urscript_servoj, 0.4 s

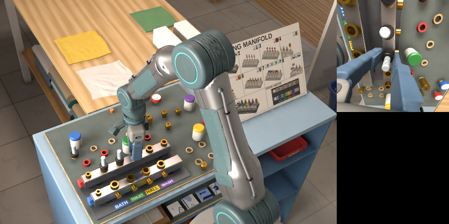R joints -9 25 120 0 35 114, 483 74 79, 0 0 -100, 97 -26 0, 25. Torso joints 214. Base. Camera -330 502 1172, 59 -40 -70, -52 -85 5
servoj([-0.1608, 0.4349, 2.0890, 0.0076, 0.6163, 1.9842])
rq_move(183)
set_torso([0.214])
set_base([0.000, 0.000, 0.0000])

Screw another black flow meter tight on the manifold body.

servoj([-0.1456, 0.4236, 2.1066, 0.0102, 0.6152, 2.7334])
rq_move(202)
set_base([0.000, 0.000, 0.0001])
